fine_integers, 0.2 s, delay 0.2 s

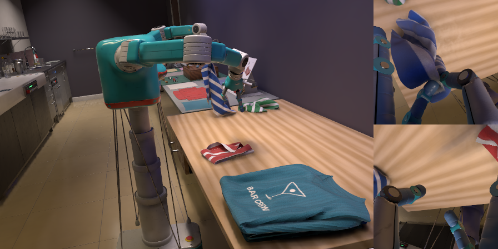R 441 -160 1014, -7 50 -86, -97 -25 -7, 39, tips 0 -26 123, 95 0 110, 0 26 123, -95 0 110. L 409 351 1112, 13 -23 -96, 57 -78 27, 0, tips 0 8 121, 81 0 120, 0 -3 118, -84 0 118. Base. Camera 176 -1625 1357, 3 96 -29, 99 -7 -11
44139,-15993,101418,-21633,16458,5194,3906,0,-2621,12335,9495,0,10975,0,2625,12346,-9505,0,10966,40886,35078,111176,27372,8852,841,0,0,763,12085,8067,0,12019,0,-334,11805,-8366,0,11842,0,0,0

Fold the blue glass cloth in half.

44495,-16003,100807,-19863,15875,6838,3990,0,-2635,12334,9656,0,10821,0,2658,12343,-9741,0,10822,41740,30587,116196,27622,9305,726,0,0,-1548,10188,8474,0,11732,0,2453,9206,-8473,0,11805,-7,1,2
